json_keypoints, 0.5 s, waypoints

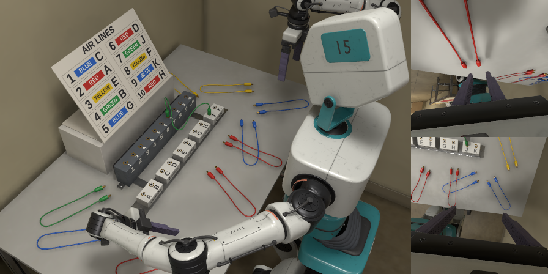R 306 -316 304, 0 0 -100, 0 -100 0, 128. L 369 348 65, -54 -54 -64, 71 -70 0, 35. Base. Camera -19 857 1173, 34 -60 -72, -87 -50 1
{"right": {"points": [306.3, -316.5, 423.8, 306.5, -242.5, 303.8, 306.2, -390.5, 303.8]}, "left": {"points": [432.9, 413.1, 142.7, 388.4, 328.3, 65.3, 348.8, 367.2, 65.4]}, "base": [0.0, 0.0, 0.000]}

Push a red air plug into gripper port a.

{"right": {"points": [306.9, -316.4, 423.8, 307.1, -242.4, 303.8, 306.8, -390.4, 303.8]}, "left": {"points": [431.2, 409.5, 130.7, 382.5, 328.8, 53.3, 351.4, 359.3, 53.3]}, "base": [-0.7, 0.0, 0.000]}
